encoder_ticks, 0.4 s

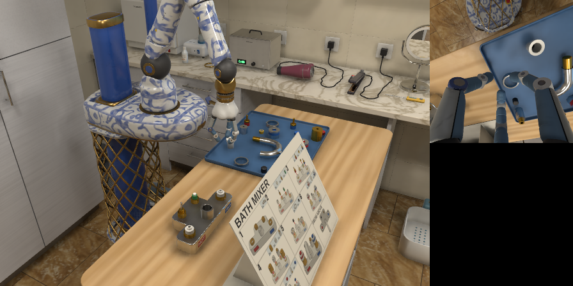R joints -9 18 -17 135 11 29 -58, 374 -37 103, 0 0 -100, 75 66 0, 34, tips 0 -25 146, 22 13 146, -22 12 146. Torso joints 591. Base. Camera 959 -1096 810, -44 74 -52, 86 50 -2
1942,2247,1850,3585,2168,2375,1392,34,0,-25,146,22,13,146,-22,12,146,591,0,0,2048

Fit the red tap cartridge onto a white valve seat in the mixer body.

1751,2238,1873,3613,2161,2358,1525,34,0,-26,146,22,13,146,-22,13,146,591,0,0,2048
